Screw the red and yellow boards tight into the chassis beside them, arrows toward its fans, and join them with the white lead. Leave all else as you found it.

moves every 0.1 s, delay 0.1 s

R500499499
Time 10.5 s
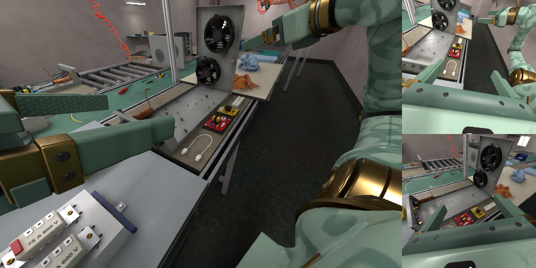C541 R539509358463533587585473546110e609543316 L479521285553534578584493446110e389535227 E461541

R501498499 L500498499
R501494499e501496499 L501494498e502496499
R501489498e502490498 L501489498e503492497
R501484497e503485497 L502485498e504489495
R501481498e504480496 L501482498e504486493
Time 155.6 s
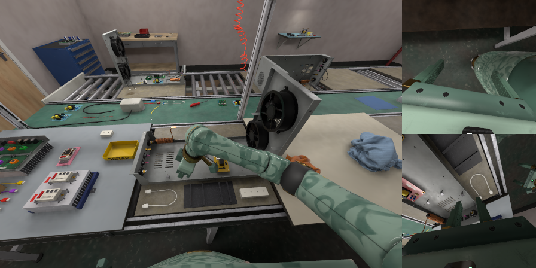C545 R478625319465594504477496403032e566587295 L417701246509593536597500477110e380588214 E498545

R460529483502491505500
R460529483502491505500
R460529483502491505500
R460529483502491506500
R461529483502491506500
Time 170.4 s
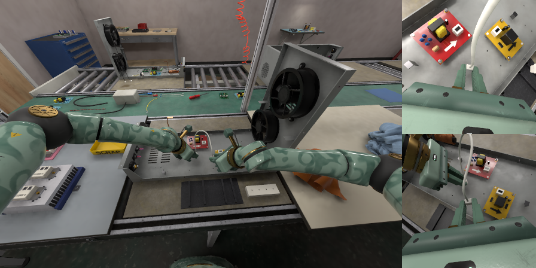C545 R513618334457574552577501564015e607569287 L490635349542585531564496423015e417546303 E498545

R520514522500528499500 L500486519511480494500
R520513522501527500500 L499490518510482494500
R518511520501525500500 L500493512507487495500
R516509516502521500500 L500496506504493497500
R511506510502514500500 L500498502502497499500
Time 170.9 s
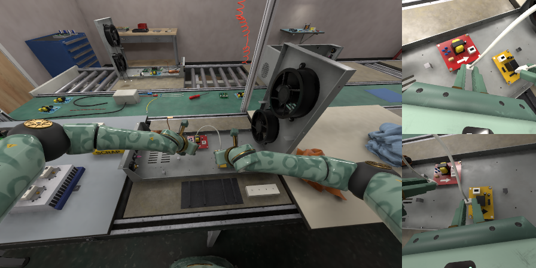C545 R523625345485574565598501521015e600577288 L490628358536575556584500446015e412555300 E498545

R506503505501508500500
R502501502
L500500500
hold
hold
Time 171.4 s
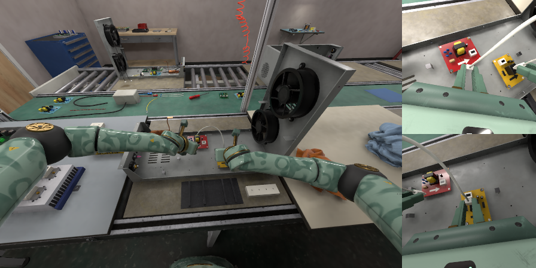C545 R526627349495573568600500507015e597580288 L490628359535573559586501448015e412556300 E498545

hold
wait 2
R499503509
R498507518
R497509519
R497508515
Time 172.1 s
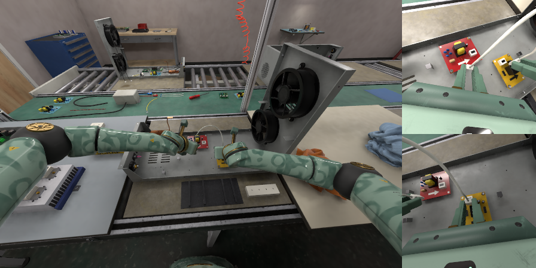C545 R526629354495573568600500507015e596579289 L490628359535573559586501448015e412556300 E498545

R499507508500500500500
R500507502
R500507499
R500506500
R500508500
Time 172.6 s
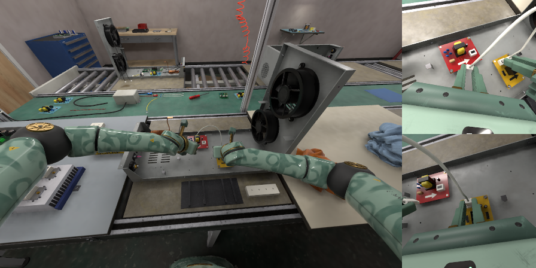C545 R525632357495573568600500507015e593580290 L490628359535573559586501448015e412556300 E498545

R500509500
R500512500
R500514500
hold
hold
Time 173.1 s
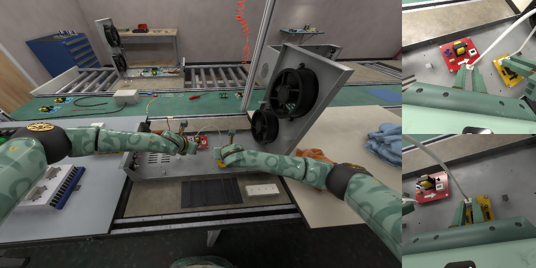C545 R525634357495572569600500507015e593581290 L490628359535573559586501448015e412556300 E498545

hold
hold
R501506500
R501503500
R501501500
R501499500
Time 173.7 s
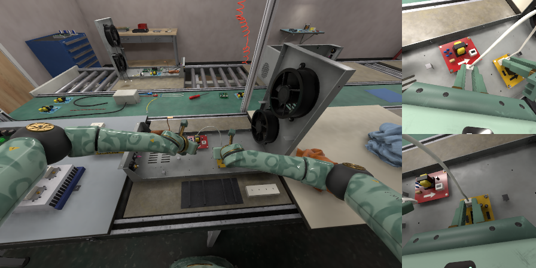C545 R525634357495573569600500507015e593581290 L490628359535573559586501448015e412556300 E498545

hold
hold
R500499499500500500512
hold
hold
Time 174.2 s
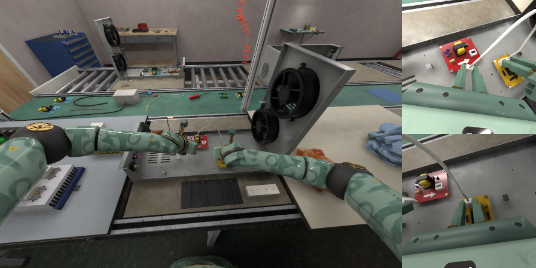C545 R525634357495573568600500507027e593581290 L490628359535573558586501448015e412556300 E498545

hold
R500499500
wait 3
R502489489
R505478478
R513472471498500500500
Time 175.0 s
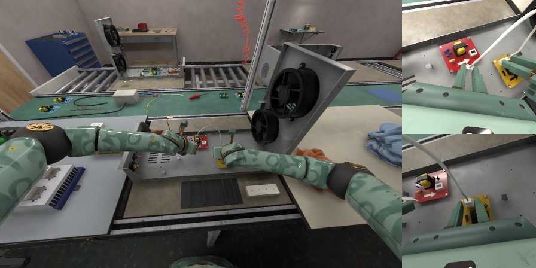C545 R526632355495573568600500507027e594580289 L490628358535573558586500448015e412556300 E498545

R522472468496500499500 L501499499499499500500
R531474468494500499500 L507499502495491500500
R537476468493500499500 L515499505492483501500
R538478470493500500500 L522499507490476503500
R533480473494500500500 L524498507489472503500
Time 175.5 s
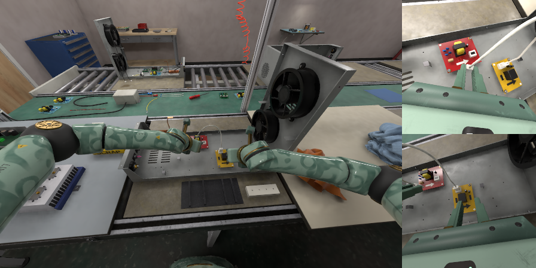C545 R538618339495578562600500507027e610573283 L493628360527577558591498460015e419556302 E498545

R523486481496500499500 L523498506489472503500
R513492489498500499500 L520498504491475503500
L514499502494483502500
R501499499499500500500 L508498501497491501500
L503498500499496500500
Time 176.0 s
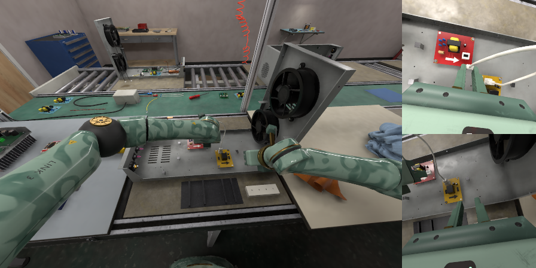C545 R549611330496582558600500508027e619565276 L504627363497587550600500505015e446556304 E498545

hold
hold
hold
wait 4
L495504509501499500500
L490508517
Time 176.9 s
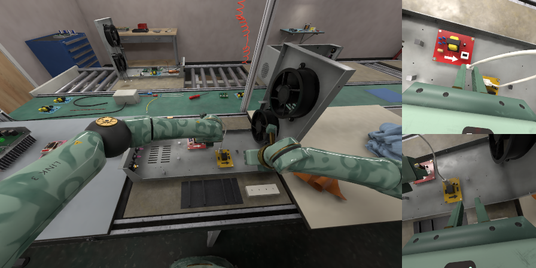C545 R549611330496582557600500508027e620565276 L505627363496587549600500507015e447556304 E498545

L489510519500499500500
L491510516
L495509509
L499508503
L500507500
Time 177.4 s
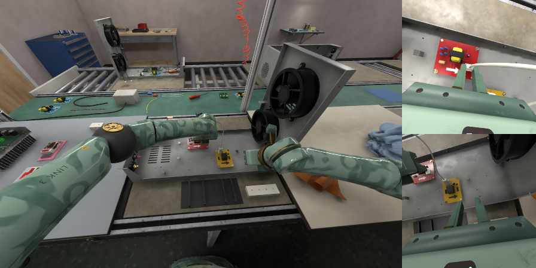C545 R549611330496582557600500507027e620565276 L500632371495587549600500509015e449559303 E498545

L500506499
L499506500
L499507500
L499509500500499500500
L499511500
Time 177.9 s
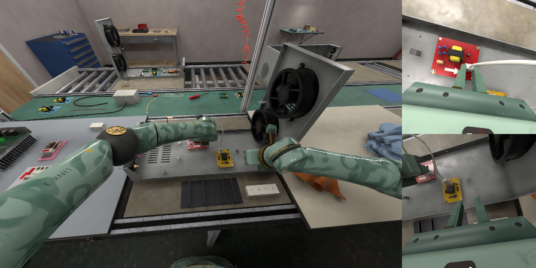C545 R549611331496582557600500508027e620565276 L501634372496586550600500509015e450561303 E498545

L498510500
hold
hold
hold
L498504500
L498502500
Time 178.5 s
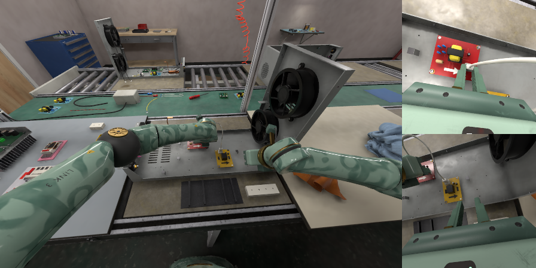C545 R549611331496582557600500508027e620565276 L501635372495586551600500509015e451562303 E498545

L498500500499500500500
L498498500
hold
hold
L498498500500500501512
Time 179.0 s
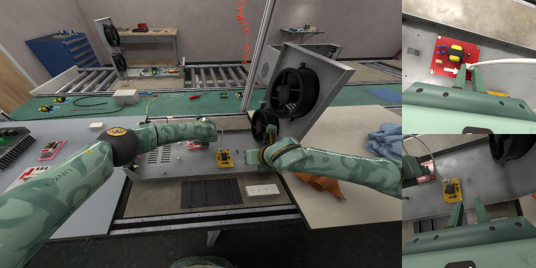C545 R549611330496582557600500508027e620565276 L501635371496587550600500509015e450562302 E498545

hold
hold
R500500499
hold
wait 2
L500488492
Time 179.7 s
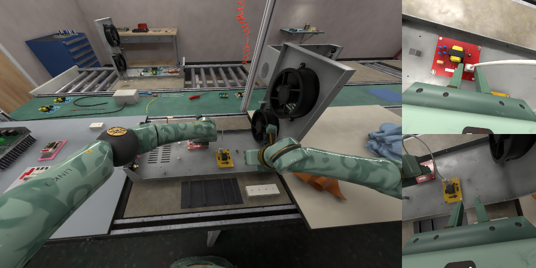C545 R549611330496582557600500508027e620565276 L500635372495587550600500509027e450562302 E498545

L500477485
L494471479501503500500e470477507
L486471474501506500500
L477474470502509500500
L472478469502512500500
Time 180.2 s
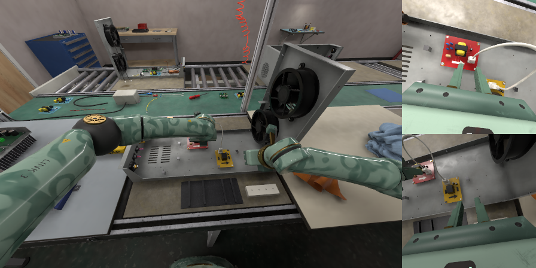C545 R549612330496582557600500508027e620565276 L498624363498586551600500504027e438553305 E498545

L470480468502513500500
L470481467503513500500
L470481467503513500500
L470482468502513500500
L472483470502512500500
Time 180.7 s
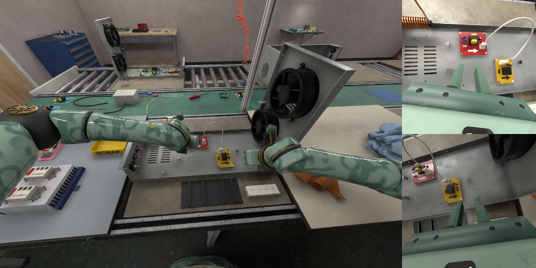C545 R549612330496582557600500508027e620565276 L481612344512583554598500479027e405544299 E498545

L475485474502510500500
L483489482501507500500
L491494489500504500500
L496497495
hold
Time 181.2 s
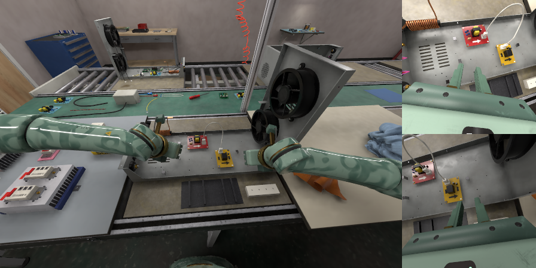C545 R549612330496582557600500508027e620565276 L472607334520582554594500466027e394542292 E498545

hold
hold
hold
hold
hold
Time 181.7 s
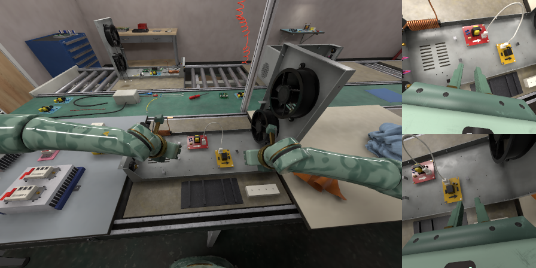C545 R549612330496582557600500507027e620565276 L472607334520582554594500466027e393541292 E498545

hold
hold
hold
hold
hold
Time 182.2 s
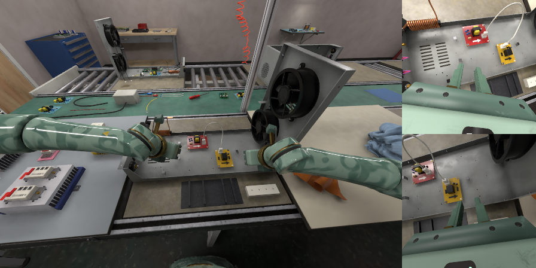C545 R549612330496582557600500508027e620565276 L472607334520582554594500466027e393541292 E498545

done
